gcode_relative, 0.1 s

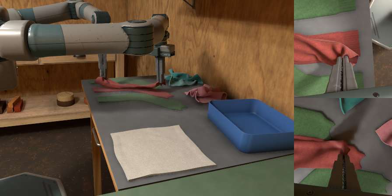R 714 -196 868, 7 -1 -100, 43 -90 4, 3. L 504 -4 868, 0 0 -100, -98 20 0, 2. Base. Camera 76 -1135 1203, 48 80 -35, 86 -51 3

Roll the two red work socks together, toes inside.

T1 G91 G1 X-0.9 Y-2.9 Z-5.4 A0.2 B0.3 C0.0 S0.0
T2 G91 G1 X-1.4 Y-2.3 Z-5.8 A0.0 B0.0 C0.0 S0.0
